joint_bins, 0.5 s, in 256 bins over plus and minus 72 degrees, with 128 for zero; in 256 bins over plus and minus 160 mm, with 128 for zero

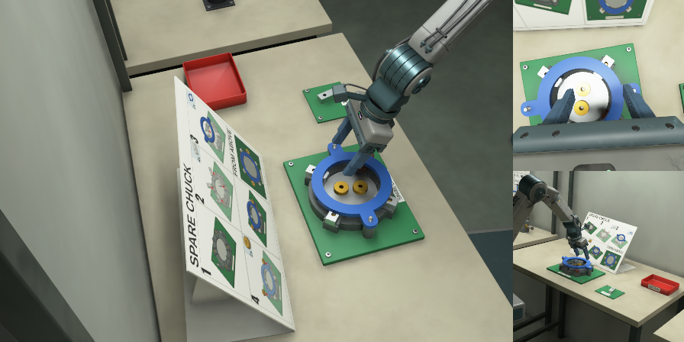R joints 29 24 40 112 -39 29 -150, 603 29 110, 41 0 -91, 9 -99 4, 72. Torso joints 482. Base. Camera 781 741 938, 0 -64 -77, -100 8 -6

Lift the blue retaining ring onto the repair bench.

133 118 108 150 111 72 130 167 128 128 128 128
